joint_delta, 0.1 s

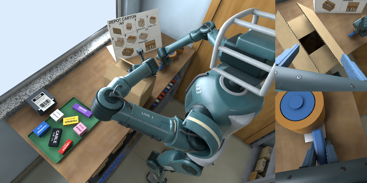R joints 80 48 -121 87 -119 74 143, 447 -410 23, -1 -51 -86, -100 -1 2, 22. L joints 112 27 -109 122 -111 52 65, 431 -16 291, 44 -39 -81, -65 -76 0, 105. Torso joints 448. Base. Camera 103 549 1038, 28 -49 -82, -80 -60 9

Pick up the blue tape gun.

R546518490539514527496478 L501501501501501500499500 B500500500
